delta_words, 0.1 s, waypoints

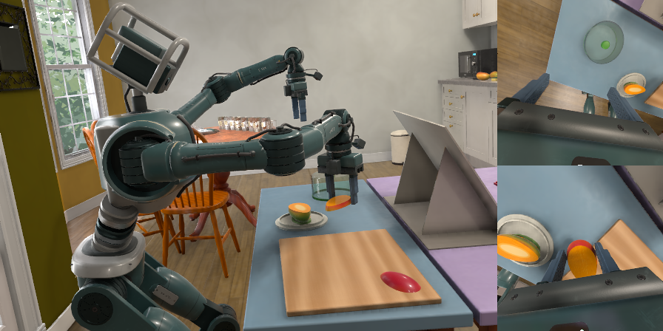R 215 346 1165, 2 100 1, 77 0 -63, 54. L 163 159 1588, 0 100 0, 9 0 -100, 110. Base. Camera 1199, -2 19 98, 99 11 0

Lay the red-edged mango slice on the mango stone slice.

R left 41 up 3 away 50 ccw 20 close 1 L right 0 tipaway 0
